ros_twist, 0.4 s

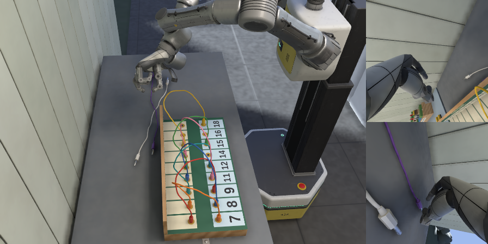R 714 -182 29, 3 -71 -71, 100 0 5, 11, tips 16 31 122, 18 70 124, 6 47 80, -11 43 71. L 713 288 283, 4 70 -71, -100 1 -5, 11, tips 17 -32 122, 18 -70 124, 7 -47 80, -11 -43 71. Base. Camera 656 1222 1056, -5 -71 -71, -100 7 0

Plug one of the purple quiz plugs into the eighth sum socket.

right_twist: {linear: {x: 0.000, y: -0.002, z: -0.050}, angular: {x: 0.00, y: 0.00, z: 0.00}}
right_gripper: {position: 0.011}
right_thumb: {thumb_x: 0.000, thumb_y: 0.000, thumb_z: 0.000}
right_index: {index_x: 0.000, index_y: 0.000, index_z: 0.000}
right_middle: {middle_x: 0.000, middle_y: 0.000, middle_z: 0.000}
right_ring: {ring_x: 0.000, ring_y: 0.000, ring_z: 0.000}
left_twist: {linear: {x: 0.000, y: 0.000, z: 0.000}, angular: {x: 0.00, y: 0.00, z: 0.00}}
left_gripper: {position: 0.011}
left_thumb: {thumb_x: 0.000, thumb_y: 0.000, thumb_z: 0.000}
left_index: {index_x: 0.000, index_y: 0.000, index_z: 0.000}
left_middle: {middle_x: 0.000, middle_y: 0.000, middle_z: 0.000}
left_ring: {ring_x: 0.000, ring_y: 0.000, ring_z: 0.000}
cmd_vel: {linear: {x: 0.000, y: 0.000}, angular: {z: 0.000}}
